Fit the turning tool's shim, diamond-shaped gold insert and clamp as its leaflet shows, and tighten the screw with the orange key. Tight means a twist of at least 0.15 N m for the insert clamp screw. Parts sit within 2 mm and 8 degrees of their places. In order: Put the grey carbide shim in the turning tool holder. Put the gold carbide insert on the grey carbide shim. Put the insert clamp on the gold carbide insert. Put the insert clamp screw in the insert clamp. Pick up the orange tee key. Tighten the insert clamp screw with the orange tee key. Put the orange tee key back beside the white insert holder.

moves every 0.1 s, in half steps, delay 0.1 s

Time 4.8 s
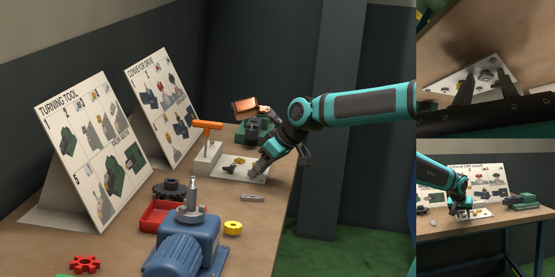C517 R546653691452583529448500414044

hold
R503498499500500500460
R503498499500500500460
R502498501500500500468
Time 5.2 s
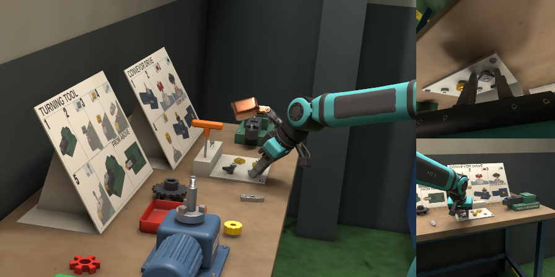C517 R546654691452583529448500414031

hold
R500496500
R501494498
R501486498
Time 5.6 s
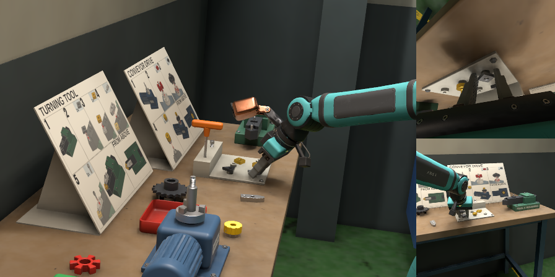C517 R546653691452583529448500414031

R503472499
R503460499
R503458499
R503466499
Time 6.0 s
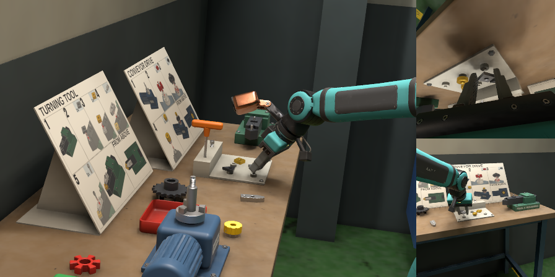C517 R546649691452583529448500414031

R501478498
hold
R502496501
hold
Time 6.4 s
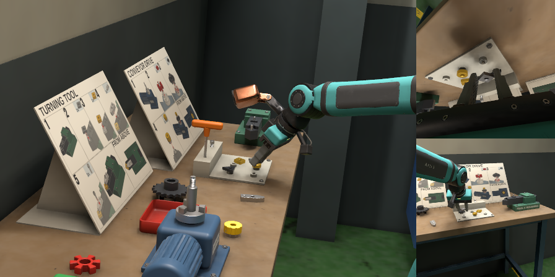C517 R546645691452583529448500414031

hold
R501490517500508500500
R500480538502520501500
R503468570502536501500
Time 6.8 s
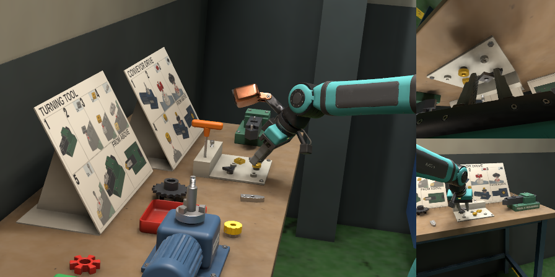C517 R546644693453583530446500416031

R503460594503550499500
R504458611501558498500
R502460616501562498500
R504466619503564499500
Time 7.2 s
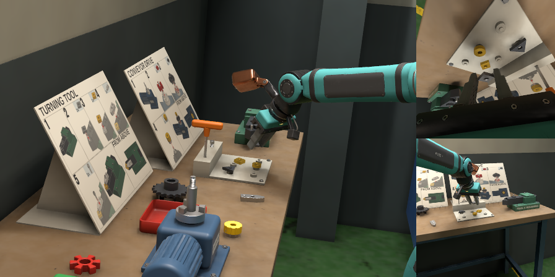C517 R546638710465583543423500437031

R506470619503564499500
R506476619503564499500
R506480618503566499500
R506488618503566497500
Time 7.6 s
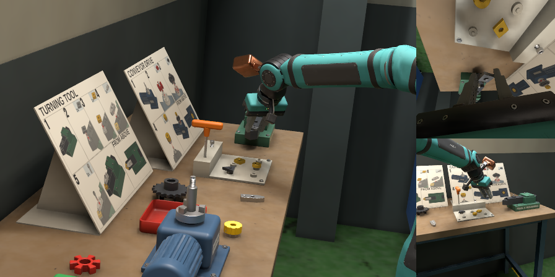C517 R546633732485583553404500473031

R506494613503564497500
R505504601503556497500
R504512579503544499500
R504516545503528499500
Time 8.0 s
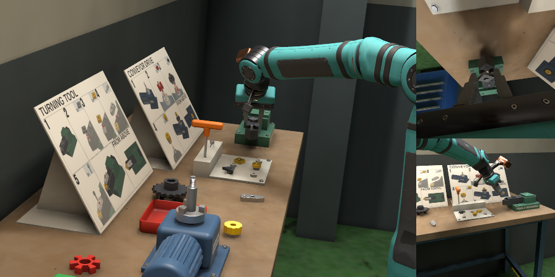C517 R547633753507583555401501511031

R503514518
hold
hold
hold
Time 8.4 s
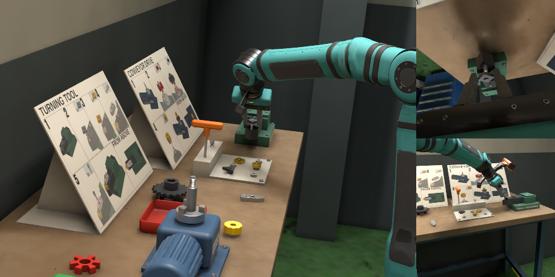C517 R547636757512583555402501520031

R501502498
R501504498
R500508500
R500512500498500499500
R501514498
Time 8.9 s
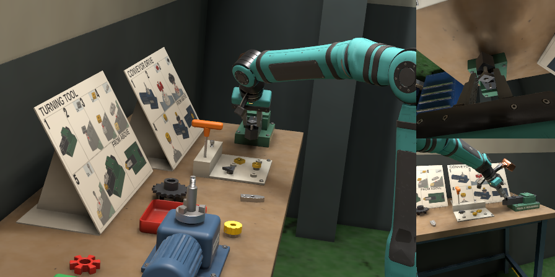C517 R547637757512583555402501520031

R501514498
R503514497
R503512499
R501510498
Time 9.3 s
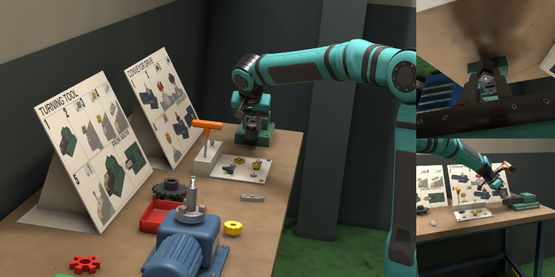C517 R547640757512583554402502520031

R501506496
R501502496
hold
hold
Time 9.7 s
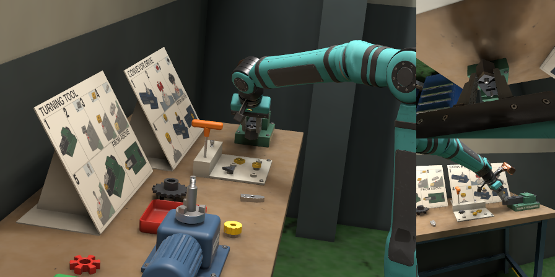C517 R547642757512583555402502519031

R501502498500500500510
hold
hold
hold
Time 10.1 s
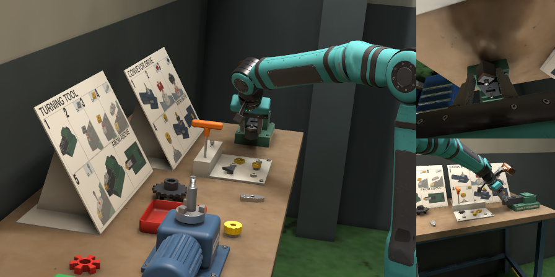C517 R547642757512583555402502519041

R501494496
R502482494
R501470490500498500503
R498458480500494500500
R495456471500486500500
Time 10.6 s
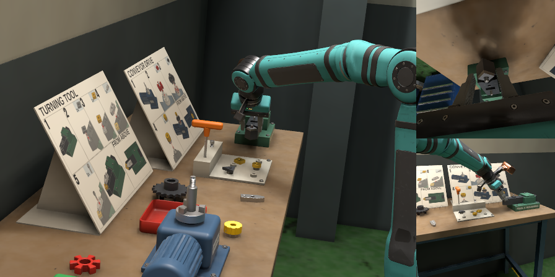C517 R547640756512583555402502519044

R491466457502474501500
R488478446501464503500
R488490439501458503500
R486494439499456502503
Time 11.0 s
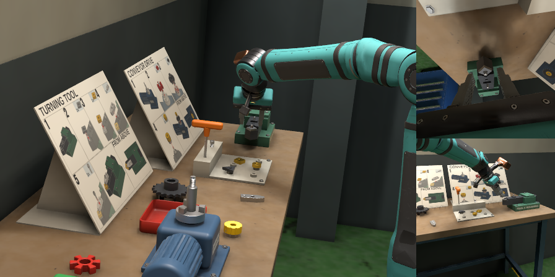C517 R545634750504583556400502505044

R487500437500454500500
R487502437499454502500
R487504437501456503500
R487508437499456502500
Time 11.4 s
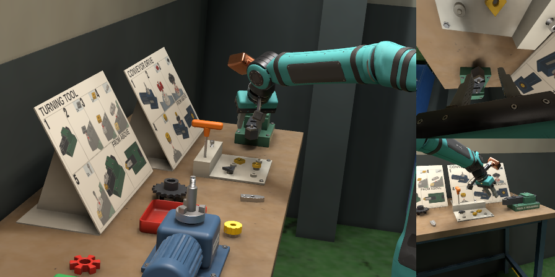C517 R543634738488583555403502476047

R487510435499456502500
R489512436499456502500
R489514436499458502500
R490516440499460502500
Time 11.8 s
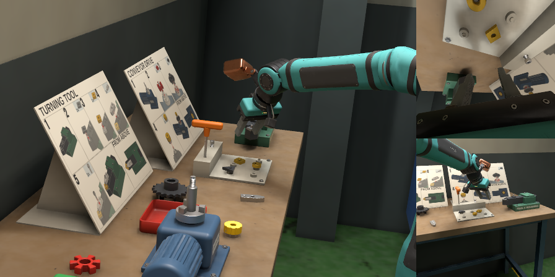C517 R540636727473582550413501450047

R492514453499468502500
R495510469499478502500
R497504482
R501502492497496501500
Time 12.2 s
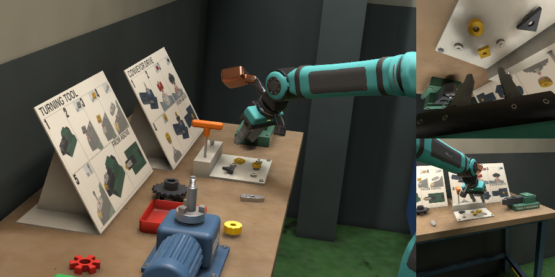C517 R539639718462582543426501433047

hold
hold
hold
R499510502500500500497
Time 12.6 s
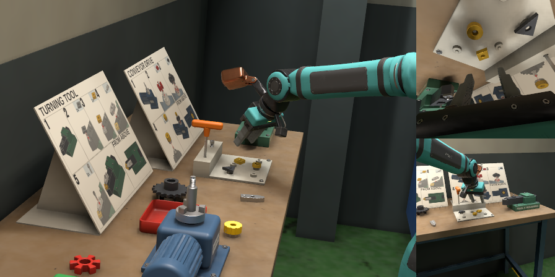C517 R539640717461582541427500431047

R496524505500500500491
R493544508
R491552510502500501500
R493546508
